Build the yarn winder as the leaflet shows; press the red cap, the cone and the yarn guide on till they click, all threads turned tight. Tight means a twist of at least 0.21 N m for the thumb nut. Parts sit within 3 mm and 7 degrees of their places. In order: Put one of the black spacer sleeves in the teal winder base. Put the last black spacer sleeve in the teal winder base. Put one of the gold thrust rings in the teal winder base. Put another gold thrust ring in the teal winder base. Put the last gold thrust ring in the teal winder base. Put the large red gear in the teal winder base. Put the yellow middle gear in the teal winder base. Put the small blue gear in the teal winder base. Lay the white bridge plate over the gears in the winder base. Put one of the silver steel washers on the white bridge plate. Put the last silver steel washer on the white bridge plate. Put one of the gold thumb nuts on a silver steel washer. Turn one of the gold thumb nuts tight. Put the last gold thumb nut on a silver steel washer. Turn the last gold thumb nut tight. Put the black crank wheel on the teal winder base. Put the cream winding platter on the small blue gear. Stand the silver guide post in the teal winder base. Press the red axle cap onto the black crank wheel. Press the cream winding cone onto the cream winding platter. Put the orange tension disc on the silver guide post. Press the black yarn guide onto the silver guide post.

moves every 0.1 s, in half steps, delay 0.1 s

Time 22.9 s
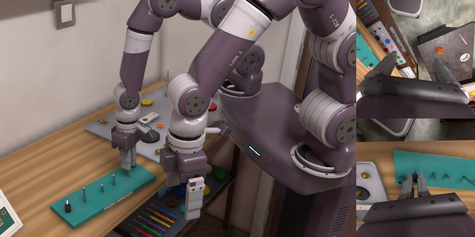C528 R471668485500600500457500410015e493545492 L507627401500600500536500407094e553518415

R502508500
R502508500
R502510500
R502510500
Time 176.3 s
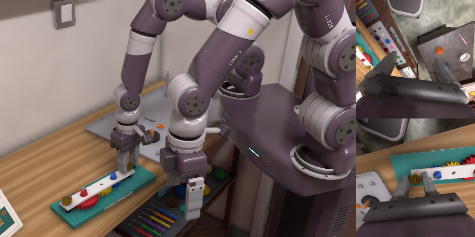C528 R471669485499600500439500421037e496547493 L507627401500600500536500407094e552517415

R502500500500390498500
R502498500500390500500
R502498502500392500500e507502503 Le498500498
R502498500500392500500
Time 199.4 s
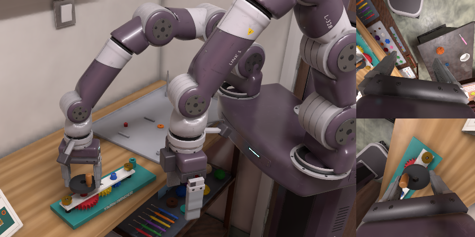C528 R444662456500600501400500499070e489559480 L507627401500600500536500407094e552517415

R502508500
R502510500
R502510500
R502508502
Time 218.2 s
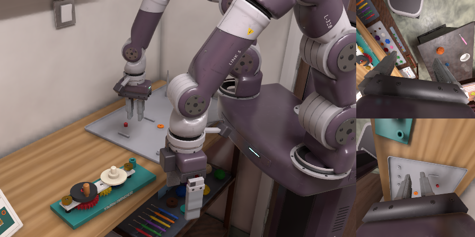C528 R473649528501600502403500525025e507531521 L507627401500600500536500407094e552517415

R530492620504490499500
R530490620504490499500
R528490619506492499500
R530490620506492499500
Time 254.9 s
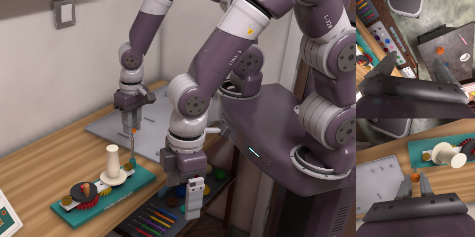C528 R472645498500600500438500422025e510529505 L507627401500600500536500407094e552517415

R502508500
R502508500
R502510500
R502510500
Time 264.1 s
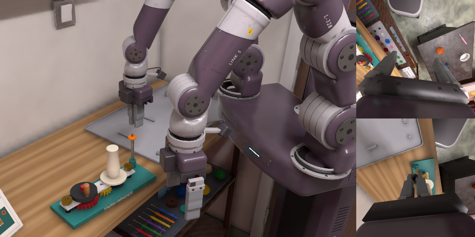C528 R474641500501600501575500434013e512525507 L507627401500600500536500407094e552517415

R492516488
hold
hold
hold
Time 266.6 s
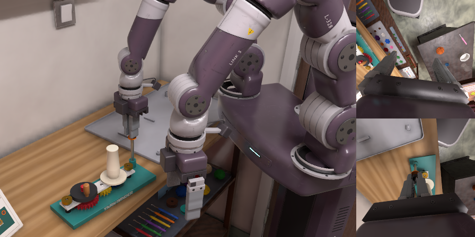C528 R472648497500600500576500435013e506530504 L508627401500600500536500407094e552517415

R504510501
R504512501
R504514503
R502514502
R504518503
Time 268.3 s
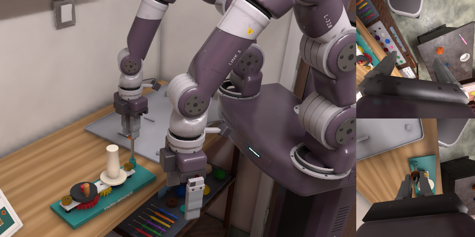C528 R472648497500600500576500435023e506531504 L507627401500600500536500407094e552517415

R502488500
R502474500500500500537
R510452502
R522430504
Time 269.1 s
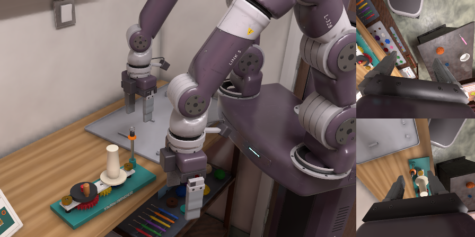C528 R479630499499600500576500435060e523519507 L508627401500600500536500407094e552517415

R522484504
R509494504
hold
hold
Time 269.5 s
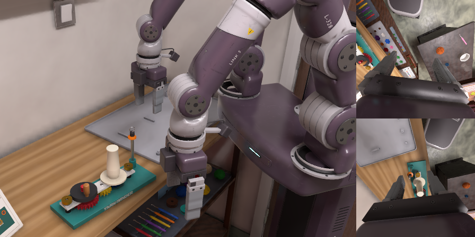C528 R484626500500600500576500435060e529516509 L508627401500600500536500407094e552517415

hold
hold
hold
hold
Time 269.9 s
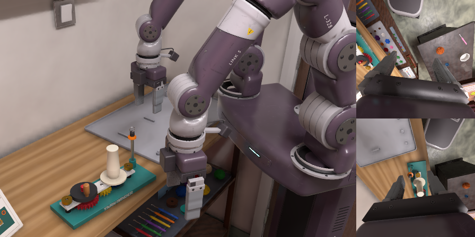C528 R484626500500600500576500435060e529516509 L507627401500600500536500407094e552517415

hold
hold
hold
hold
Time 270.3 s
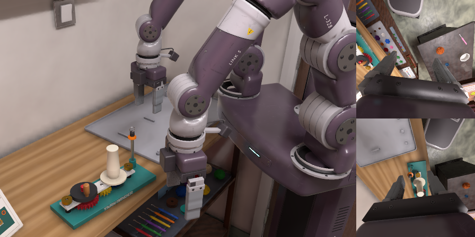C528 R484626500500600500576500435060e529516509 L507627401500600500536500407094e552517415

done
